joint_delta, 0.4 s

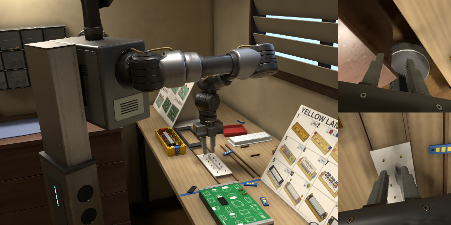R joints 91 31 -118 128 -67 -16 -59, 381 -218 815, 0 0 -100, 89 -46 0, 23. L joints 103 48 -119 137 -71 -8 8, 369 304 881, 0 0 -100, 21 -98 0, 37. Torso joints 714. Base. Camera -565 -1069 1415, 62 71 -32, 74 -67 -6

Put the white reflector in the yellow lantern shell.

R481496483480520478480500 B500500500
